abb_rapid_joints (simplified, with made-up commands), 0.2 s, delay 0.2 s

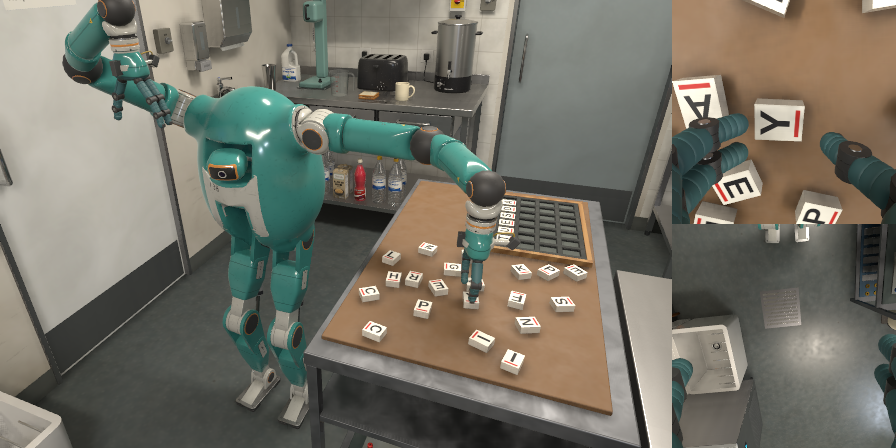R joints 124 43 -60 83 120 -115 -11, 370 -40 387, 0 0 -100, 0 100 0, 126, tips 0 -75 146, 12 74 147, -12 74 147. L joints -1 91 10 58 -89 92 -16, 273 744 61, 1 -1 -100, 96 27 1, 50, tips 0 34 145, 12 -33 146, -12 -33 147. Torso joints 483. Base. Camera 1171 858 679, -79 -39 -47, -43 90 -2
T_ROB_R: MoveAbsJ [124.4,43.2,-59.5,82.8,120.4,-115.3,-11.5], v10, fine, tool0;
T_ROB_R: g_MoveTo 126.1;
T_ROB_R: Set_thumb [0.0,-74.9,145.6];
T_ROB_R: Set_index [11.5,73.6,146.7];
T_ROB_R: Set_middle [-11.5,73.6,146.7];
T_ROB_L: MoveAbsJ [-1.2,91.3,10.2,58.4,-88.6,91.5,-15.8], v10, fine, tool0;
T_ROB_L: g_MoveTo 50.5;
T_ROB_L: Set_thumb [0.0,34.5,145.3];
T_ROB_L: Set_index [11.5,-32.8,146.3];
T_ROB_L: Set_middle [-11.5,-33.5,146.8];
Set_torso [483.1];
Set_base [0.0,0.0,0.0];

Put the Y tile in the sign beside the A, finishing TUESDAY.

T_ROB_R: MoveAbsJ [124.4,43.3,-59.5,82.8,120.4,-115.3,-11.5], v10, fine, tool0;
T_ROB_L: MoveAbsJ [-2.9,89.4,10.1,59.1,-89.2,89.0,-15.9], v80, fine, tool0;
T_ROB_L: g_MoveTo 50.7;
T_ROB_L: Set_thumb [0.0,34.7,145.3];
T_ROB_L: Set_index [11.5,-33.1,146.3];
T_ROB_L: Set_middle [-11.5,-33.8,146.8];
